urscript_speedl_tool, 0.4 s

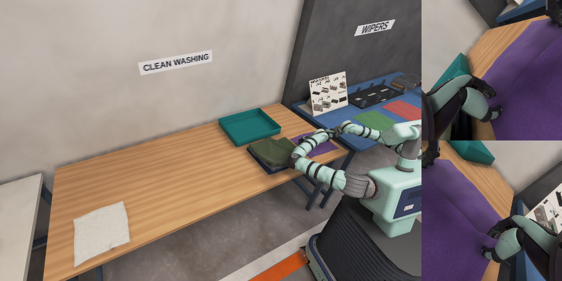R 850 1049 1215, 0 100 0, -38 0 92, 25, tips 13 25 103, 18 60 105, 4 65 104. L 660 1050 1139, -1 100 0, 38 1 -93, 25, tips 14 -26 103, 17 -61 105, 3 -66 104. Base. Camera 1064, -1 65 76, 100 2 0

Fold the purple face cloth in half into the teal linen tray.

speedl(in_tool([0.000, 0.000, 0.000, 0.00, 0.00, 0.00]), a=5) # right
rq_move(220) # right
set_thumb([-0.003, -0.022, 0.011]) # right
set_index([0.000, 0.003, 0.004]) # right
set_middle([0.000, -0.014, 0.003]) # right
speedl(in_tool([0.000, 0.000, 0.000, 0.00, 0.00, 0.00]), a=5) # left
rq_move(124) # left
set_thumb([-0.004, 0.057, 0.010]) # left
set_index([0.003, -0.033, 0.004]) # left
set_middle([0.000, -0.014, 0.002]) # left
set_base([0.000, 0.000, 0.000])
